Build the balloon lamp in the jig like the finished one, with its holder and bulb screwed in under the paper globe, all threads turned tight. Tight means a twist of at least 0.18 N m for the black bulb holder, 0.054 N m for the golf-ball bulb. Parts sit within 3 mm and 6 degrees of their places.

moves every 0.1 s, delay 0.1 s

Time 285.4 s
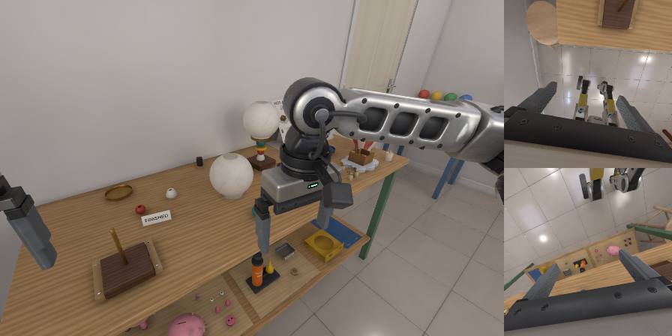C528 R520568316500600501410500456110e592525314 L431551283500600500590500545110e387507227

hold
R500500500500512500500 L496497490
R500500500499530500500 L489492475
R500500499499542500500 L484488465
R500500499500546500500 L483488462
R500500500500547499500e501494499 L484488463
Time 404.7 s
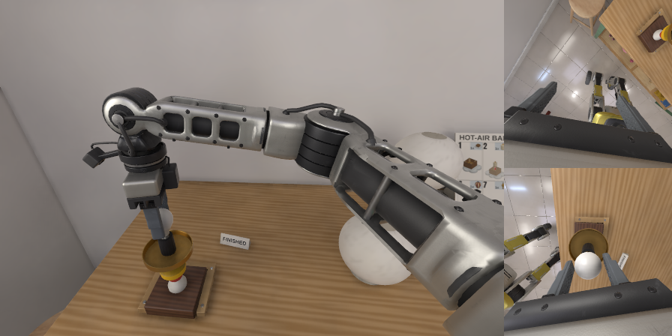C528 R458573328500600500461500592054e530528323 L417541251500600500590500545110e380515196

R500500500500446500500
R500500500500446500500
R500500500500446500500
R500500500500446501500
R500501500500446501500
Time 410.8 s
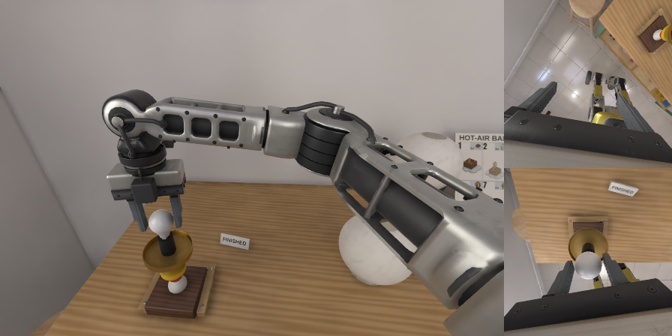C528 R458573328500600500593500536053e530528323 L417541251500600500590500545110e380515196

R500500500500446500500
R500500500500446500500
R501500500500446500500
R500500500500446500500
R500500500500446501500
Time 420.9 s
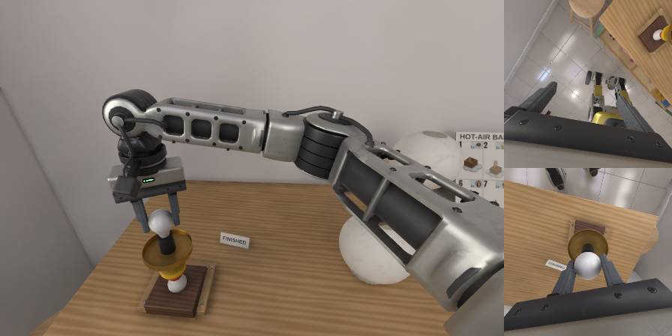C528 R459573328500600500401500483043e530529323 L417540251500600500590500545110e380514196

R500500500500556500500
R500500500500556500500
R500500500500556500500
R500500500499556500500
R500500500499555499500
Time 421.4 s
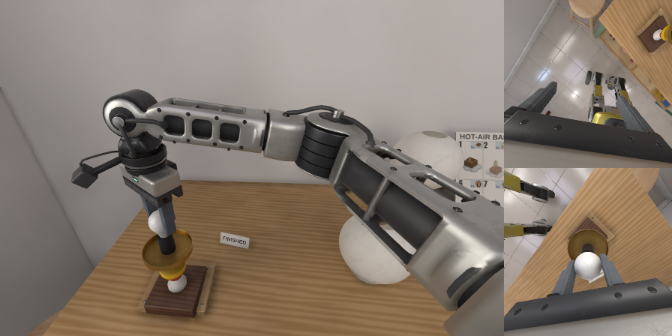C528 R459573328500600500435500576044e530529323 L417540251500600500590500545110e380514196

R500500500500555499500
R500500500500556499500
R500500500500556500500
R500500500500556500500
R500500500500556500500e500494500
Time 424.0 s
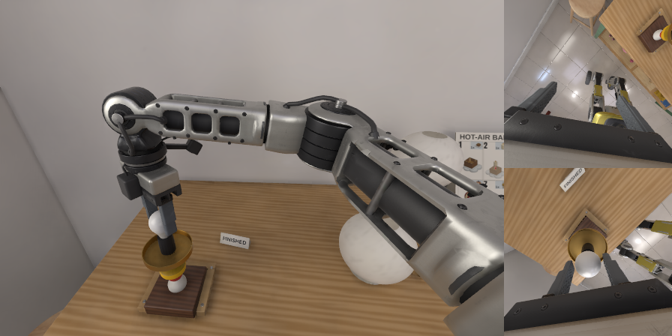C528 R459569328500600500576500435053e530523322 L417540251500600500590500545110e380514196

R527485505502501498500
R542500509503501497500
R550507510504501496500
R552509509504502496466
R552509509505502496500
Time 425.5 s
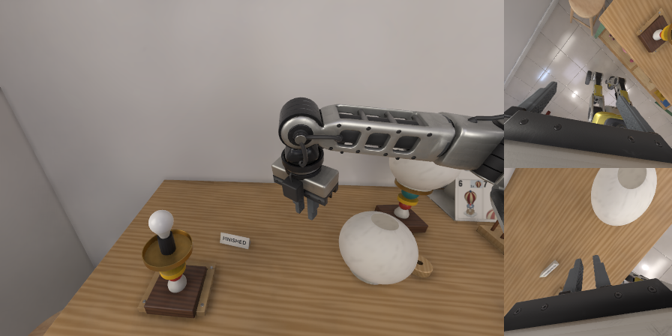C528 R537575340522595522571500430019e595529312 L417540251500600500590500545110e380514196

R554505505505502495500
R554504504504501495500
R554503504504501495500
R553503504505502495500
R548503503505502495500
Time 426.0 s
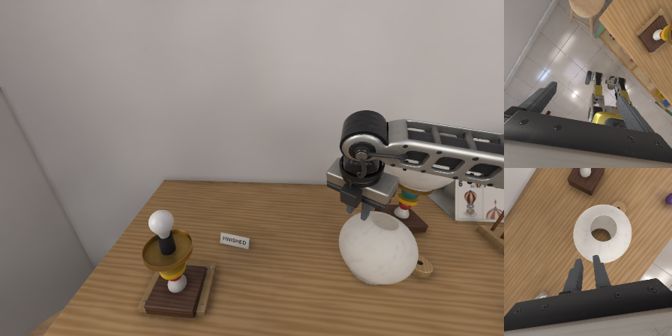C528 R566577343531590530569500427019e613533293 L417540251500600500590500545110e380514196

R538504502503501496500
R524503502502501497500
R510502501
hold
R500500500
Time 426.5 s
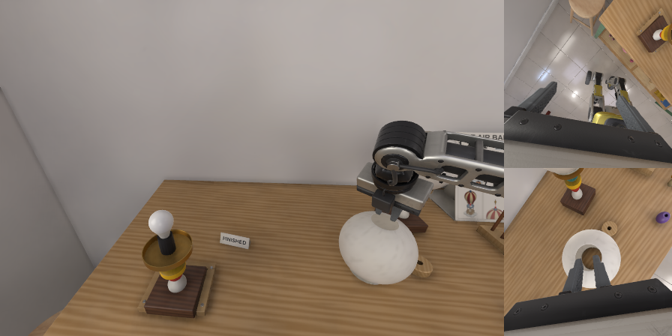C528 R578579343535588532568500427019e618535285 L417540251500600500590500545110e380514196

hold
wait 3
R502511503
R505521506
R506522506
R505517505
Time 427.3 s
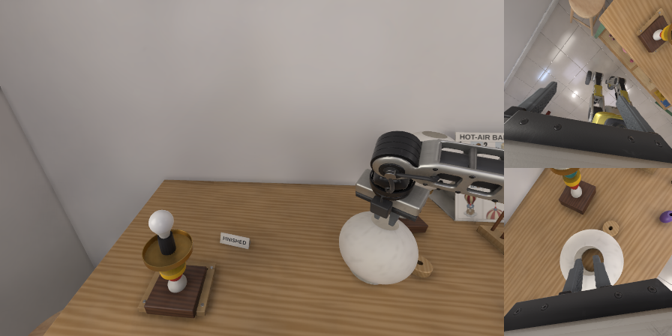C528 R579585345535588532568500427019e618535285 L417540251500600500590500544110e380514196

R503511503
R502507502500500500514
hold
hold
hold
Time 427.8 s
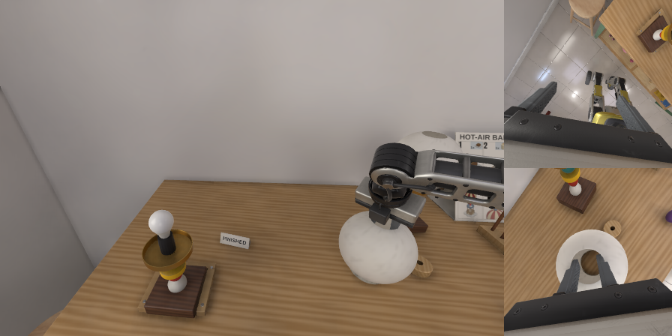C528 R580589346535588532568500426032e618535285 L417540251500600500590500545110e380514196

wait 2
R500493500
R498485500500499500500
R485478503500493500500
R469473506500486500500
R457469507500482500500
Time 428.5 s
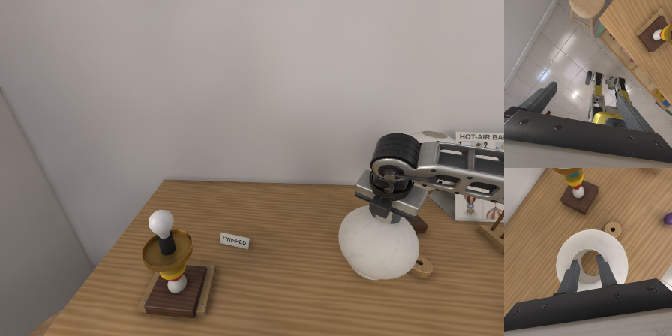C528 R576582347533588535573500431032e616534288 L417540251500600500590500545110e380514196

R453468505500481500500e483492526
R451469504500481500500e481488527
R450470503500480500500e480486526
R450470501500480500500
R450470500500481500500
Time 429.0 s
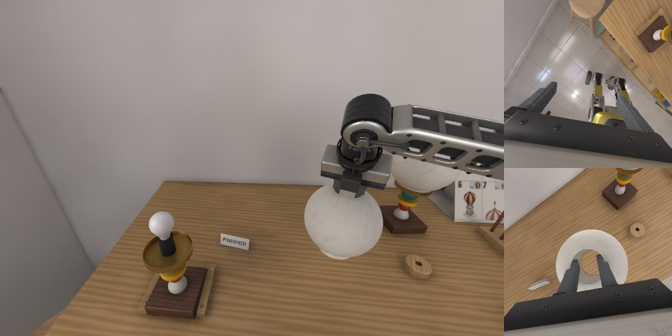C528 R550565349519588544592500462032e606529302 L417541251500600500590500545110e380515196

R449470499500481501500
R449471497500481501500
R450471496500482500500
R450471495500482500500e466480518
R449472493500481501500e468479514
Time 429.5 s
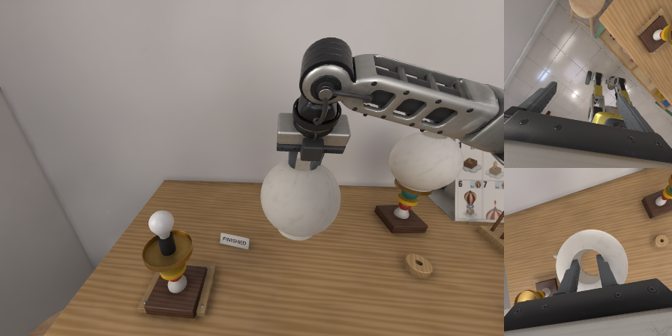C528 R523549348503588548600499496032e589519314 L417541251500600500590500545110e380514196

R449473492500481501500
R449473491500482500500
R448473490500482500500
R448474488500482501500
R449475487500482501500
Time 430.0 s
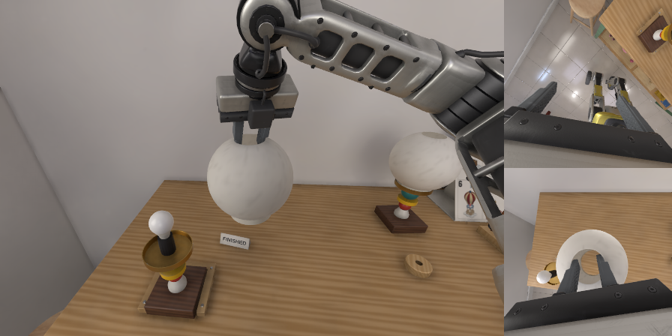C528 R495534343486588545595500530032e569510320 L417541251500600500590500545110e380514196

R449476486500482500500
R448477484500482500500
R448480482501483501500
R450484481501483501500e463488494
R460495484500486501500
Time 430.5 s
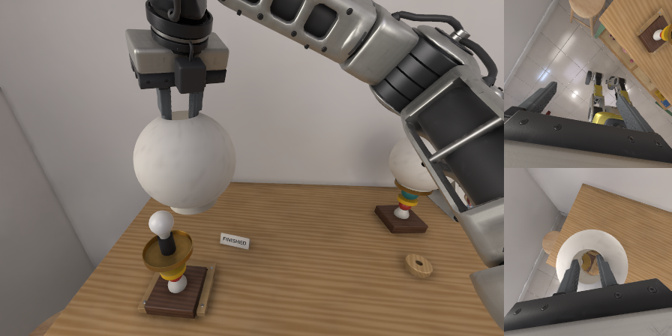C528 R467523334472588539581500559032e547503319 L417541251500600500590500545110e380514196

R472504489500490501500
R486506495500494500500
R496502498500498500500
hold
hold
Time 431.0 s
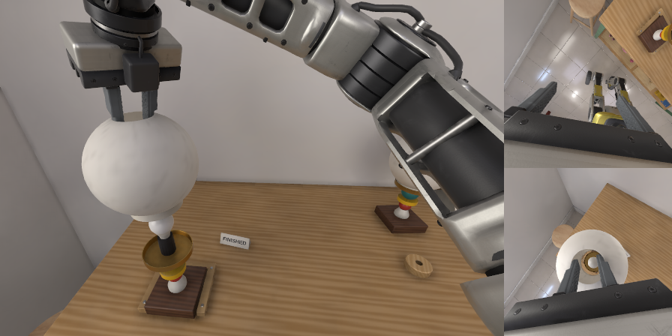C528 R457523330467588534572500569032e541503318 L417541251500600500590500545110e380514196

hold
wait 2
R501516500
R501532500
R501538500
R500537500
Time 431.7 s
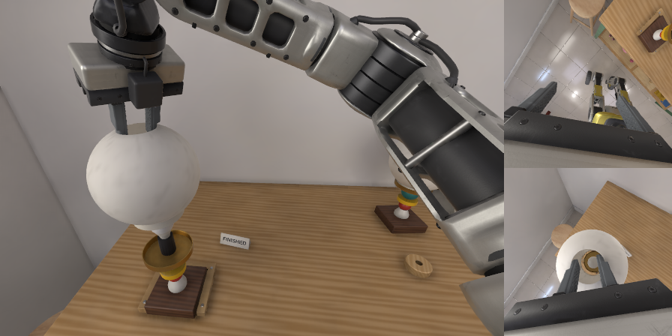C528 R457532330467588534572500569032e543508321 L417541251500600500590500545110e380514196

R500537499
R501536500
R500526500
R500514500
R500508500
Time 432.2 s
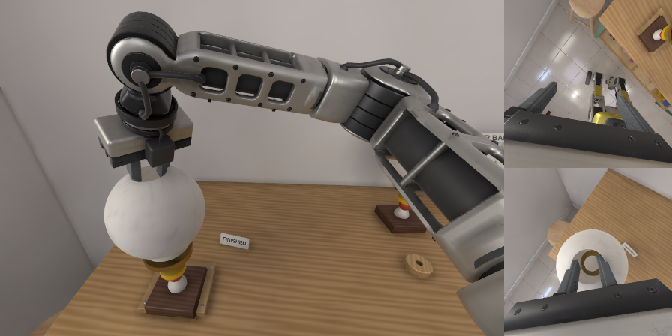C528 R457549329467588534572500569032e545515323 L417541251500600500590500545110e380514196

R500508500
R500509500
R500509500
R500506500
hold
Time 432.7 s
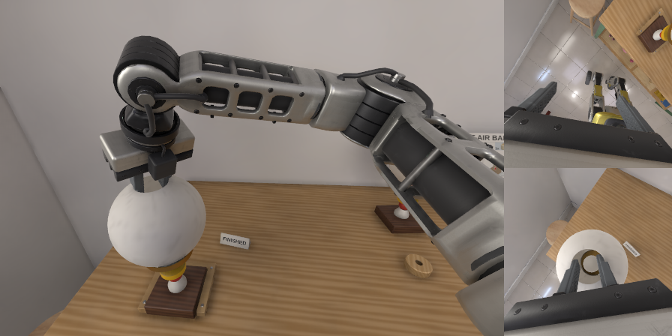C528 R457553330467588534572500569031e545517324 L417541251500600500590500545110e380514196

hold
R500501500500500500490
R500501500500500500490
hold
R500499500
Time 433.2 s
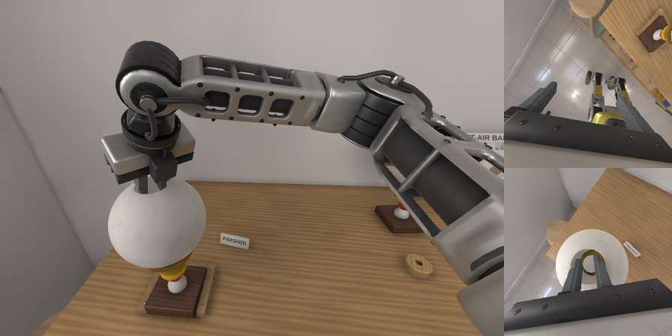C528 R457553330467588534572500569022e545517324 L417541251500600500590500545110e380514196

R502493498
R506483494
R510474490500500500497
R512469487
R517469483
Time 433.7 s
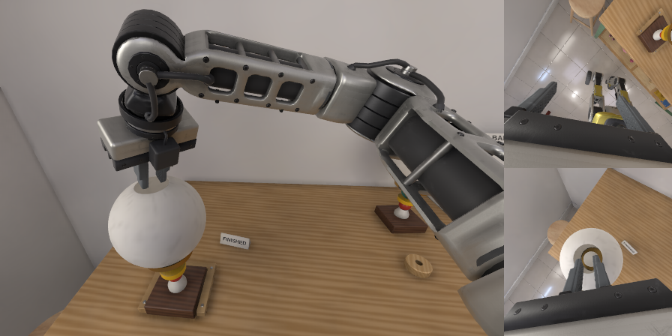C528 R461543326467588535572500569019e548513323 L417541251500600500590500545110e380514196

R526475477e518484495
R534481472500500499540e525486495
R538486469500500500540e527490495
R539491468500500500540e527494495
R539494469500500499540e526494494
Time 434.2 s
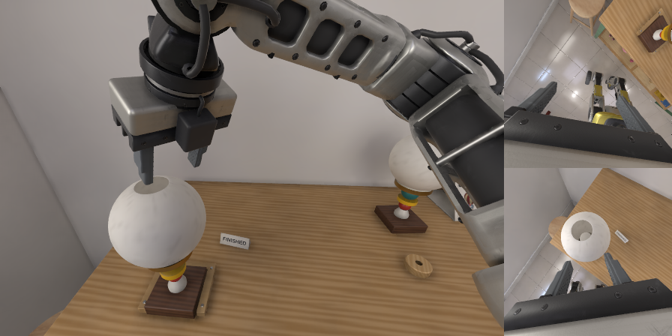C528 R479534311466587535572500569070e560506320 L417541251500600500590500545110e380514196

R535496472499500499540e523495494
R528498476e519496494
R519500484
R508501493
hold
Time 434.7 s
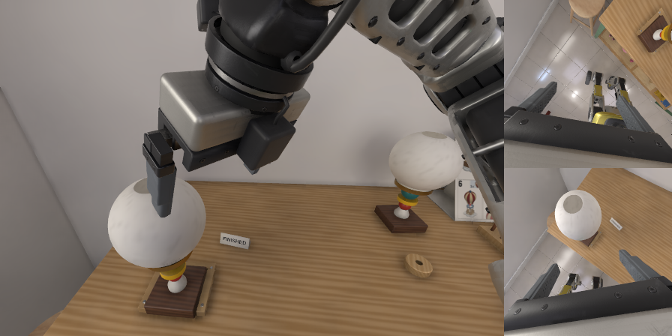C528 R491532301467588535572500569110e569504318 L417540251500600500590500545110e380514196

hold
R500500500
hold
hold
hold
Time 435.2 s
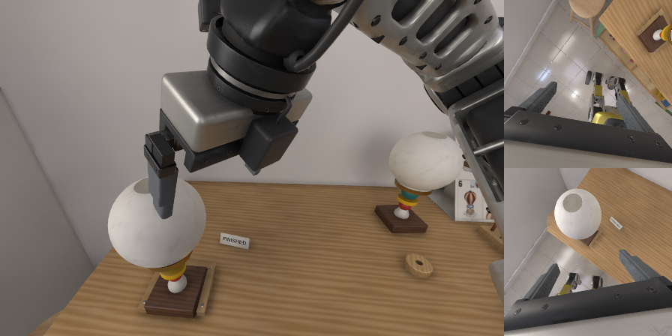C528 R491532301467588534572500569110e569504318 L417540251500600500590500545110e380514196

hold
hold
hold
hold
